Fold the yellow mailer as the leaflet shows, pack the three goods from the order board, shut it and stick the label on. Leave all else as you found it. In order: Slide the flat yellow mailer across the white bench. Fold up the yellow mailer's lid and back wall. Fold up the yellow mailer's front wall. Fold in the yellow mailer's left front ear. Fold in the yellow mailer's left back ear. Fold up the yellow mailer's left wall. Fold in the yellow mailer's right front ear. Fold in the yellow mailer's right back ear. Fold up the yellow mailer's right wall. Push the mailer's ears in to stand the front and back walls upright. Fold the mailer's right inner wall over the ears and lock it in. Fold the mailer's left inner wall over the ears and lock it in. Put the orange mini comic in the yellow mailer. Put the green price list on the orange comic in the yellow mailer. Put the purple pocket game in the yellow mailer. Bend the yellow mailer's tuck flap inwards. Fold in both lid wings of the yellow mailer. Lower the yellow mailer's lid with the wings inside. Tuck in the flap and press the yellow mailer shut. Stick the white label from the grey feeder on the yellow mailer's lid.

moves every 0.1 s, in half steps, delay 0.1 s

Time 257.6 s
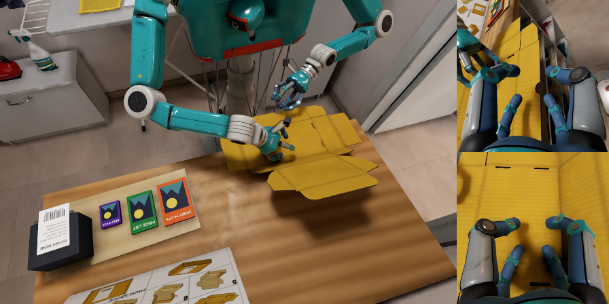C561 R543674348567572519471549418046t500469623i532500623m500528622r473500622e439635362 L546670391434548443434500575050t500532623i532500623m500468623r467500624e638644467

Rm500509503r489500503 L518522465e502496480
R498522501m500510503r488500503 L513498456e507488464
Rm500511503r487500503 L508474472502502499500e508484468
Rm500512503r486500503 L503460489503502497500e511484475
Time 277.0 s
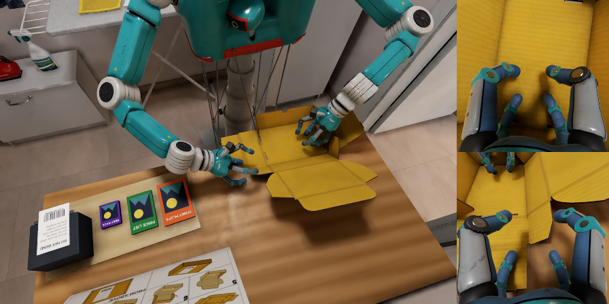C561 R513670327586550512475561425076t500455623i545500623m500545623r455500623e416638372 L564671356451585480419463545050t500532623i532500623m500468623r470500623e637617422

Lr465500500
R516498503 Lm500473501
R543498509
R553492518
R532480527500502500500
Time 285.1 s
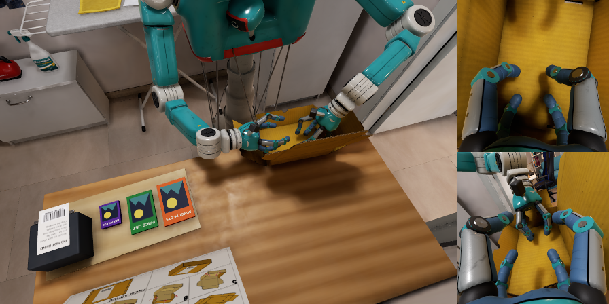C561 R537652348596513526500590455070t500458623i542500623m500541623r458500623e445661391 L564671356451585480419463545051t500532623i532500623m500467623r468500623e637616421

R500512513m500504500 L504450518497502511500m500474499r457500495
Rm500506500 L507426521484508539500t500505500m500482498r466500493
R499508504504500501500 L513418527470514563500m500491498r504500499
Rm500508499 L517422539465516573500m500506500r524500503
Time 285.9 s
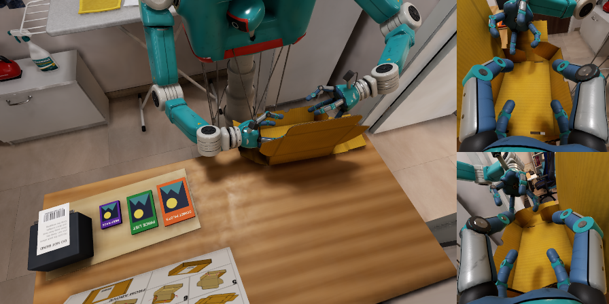C561 R537653350595513527500589455068t500458623i542500623m500539623r458500623e444662393 L567648369408531475461440570077t500542623i542500623m500452623r453500623e645631449

Rm500510499 L503490509
Rm500510499
hold
Rm500511499
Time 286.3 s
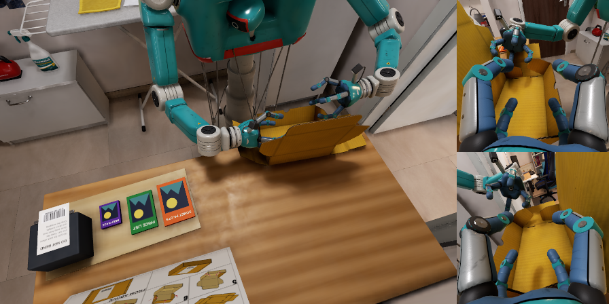C561 R537653350595513527500589455070t500458623i542500623m500541623r458500623e444662393 L569646373404514476472441576072t500543623i542500623m500457623r457500623e642638455

L500498500
L499498503
Rm500511499
hold
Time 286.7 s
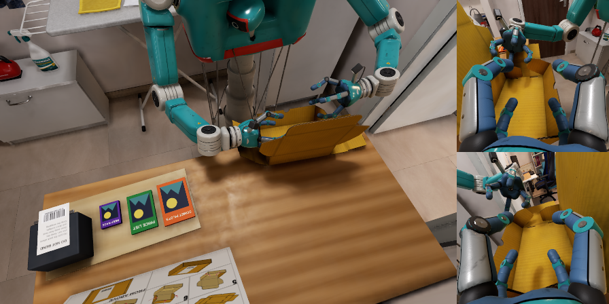C561 R537653350595513527500589455070t500458623i542500623m500541623r458500623e444662393 L569646373404514476472440575072t500543623i542500623m500457623r457500623e642638456

Rm500511499
hold
Rm500512499
L503508489500502500500
L506518475500504500500
Rm500511499 L508522466503504501500
L506522466507502502500
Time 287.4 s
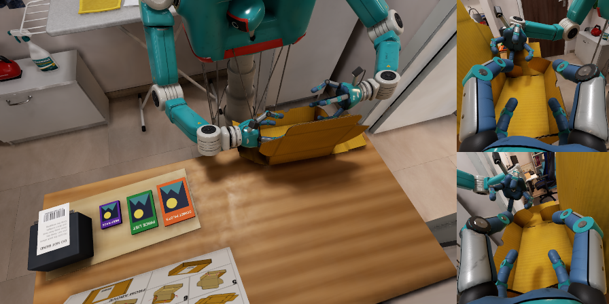C561 R537653351595513527500589455072t500458623i542500623m500543623r458500623e444662393 L569648371404514477473441576072t500543623i542500623m500457623r457500623e640638453

L504516467511500503500
L502514470511500501500
L502516474511500501500r497500500
L501518478509500501500
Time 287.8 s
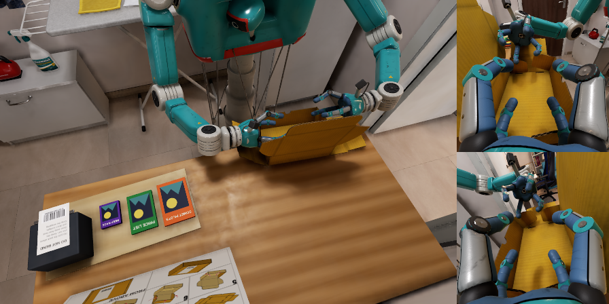C561 R537653351595513527500589455072t500458623i542500623m500543623r458500623e444662393 L570651364403514479475435572072t500543623i542500623m500457623r460500623e638639446

L502518480509498501500r495500500
R495508497t500503500i497500500m500505500r502500500 L501516485507498502500r493500500
R466482499496502506500t500511500i489500500m500491500r511500500e480500504 L500512494r492500500
R428450499487506513500t500512500i488500500m500489500r512500500 Lr491500500
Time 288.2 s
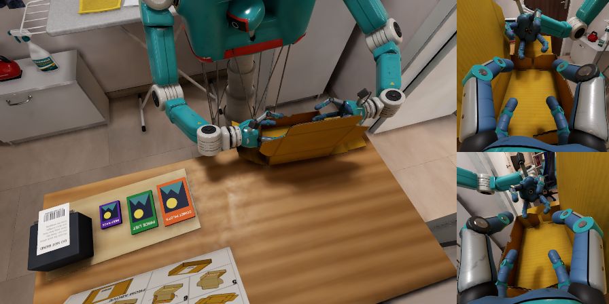C561 R537653351595513527500589455071t500458623i542500623m500543623r458500623e444662393 L571653359403514480476430567072t500543623i542500623m500458623r462500623e636639441

R399442496482508515500t500505500i495500500m500488500r510500500 Lm500498500r492500500
R384462493480506515500t500504500i495500500m500494500 L499510503r492500500
R380492490480506515500t500502499i497500499m500498499e415486516 Lm500497500
R382518487480506515500t500508498i488500497m500491497r509500497e422488531
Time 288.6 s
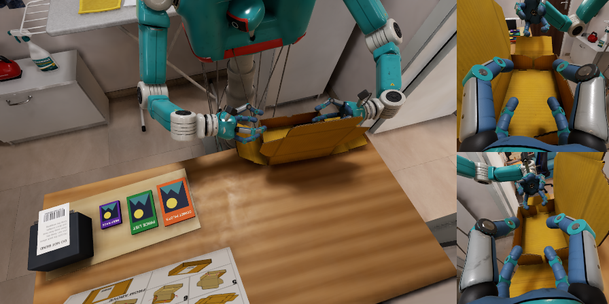C561 R517644349595526520489583445051t500468623i533500624m500533624r469500623e429659393 L571653359403515480476430567071t500543623i542500623m500459623r459500624e636638441

R396550484480506515500t500502499i497500499m500497499r502500499e433492539 Lr493500499
R416576484480506515500t500499501i501500501m500499501r499500501e450498544 Lm500497500
R470588487480508515500i504500501e484508539 Lm500497500r493500499
R525588492480508515500m500501501e513516527 Lm500496500r492500499
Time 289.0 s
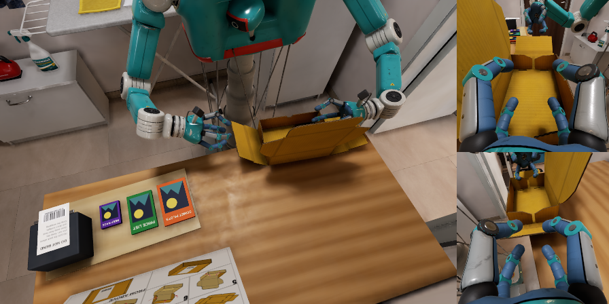C561 R495655346592539510477572434043t500472622i527500622m500529622r473500622e415658400 L571653359403515480475430567071t500543623i542500623m500459623r458500623e636638441

R537558498487504511500r499500500e521514512
R519524500
hold
hold
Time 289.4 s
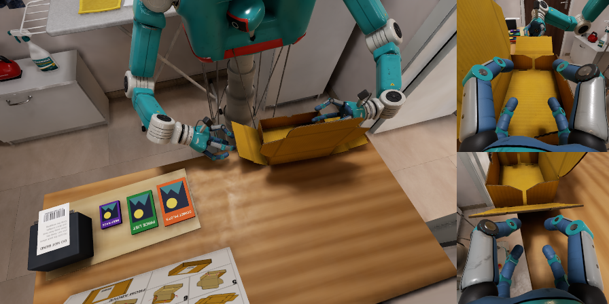C561 R498668345588547503470563428046t500470623i529500623m500530623r471500623e417660404 L571653359403515480475430567072t500543623i542500623m500458623r458500623e636638441

R531472504t500498500i502500500m500502500r498500500
R560448509t500490500i511500500m500511500r489500500
R571448512t500482500i519500500m500519500r481500500
R565464512501498502500t500483500e541502471 Lr492500499
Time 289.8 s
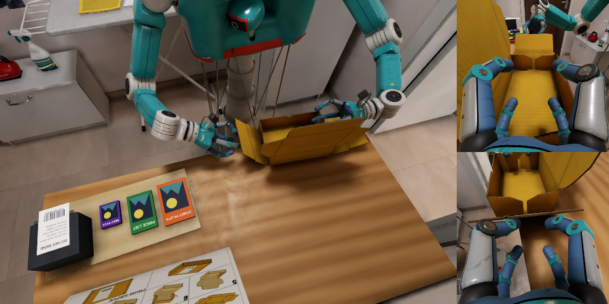C561 R505663346588547503470563428052t500467624i532500623m500532623r468500623e420660401 L571653359403515480475430567072t500543623i542500623m500457623r458500623e636638441

R561476511500496506500t500486499
R561486511499494511500t500491499
R561498511498494513500t500494499 Lm500497499
R556506511499494515500
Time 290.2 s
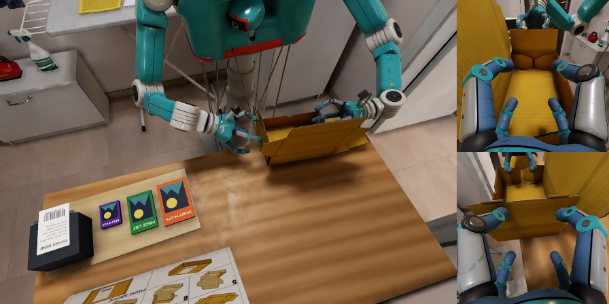C561 R518657348586551506469561427085t500449623i548500623m500548623r452500623e428660394 L571653359403515480475430567072t500543623i542500623m500457623r458500623e636638441

R545512508499494517500t500499500
R534514506498494520500
R527518504497494522500t500501500e529490473 Lm500496500
R522520503497496522500t500501500
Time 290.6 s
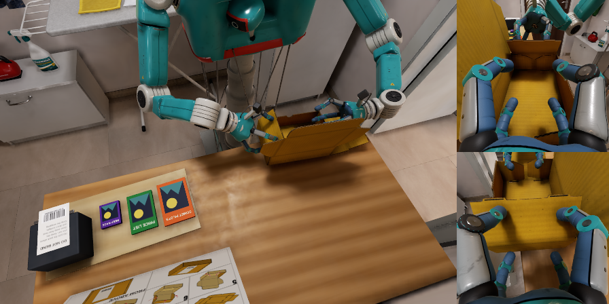C561 R528660350579561509465556425088t500448623i548500623m500549623r451500623e435657386 L571653359403515480475430567071t500543623i542500623m500458623r457500623e636638441

R520522502497496522500t500502500
R515522501496494525500t500505501i497500500m500497500r503500500 Lm500496500
R516518499494494544500t500508501i489500500m500490500r512500500
R515510499491494560500t500522497i469500494m500470493r532500494e562450433
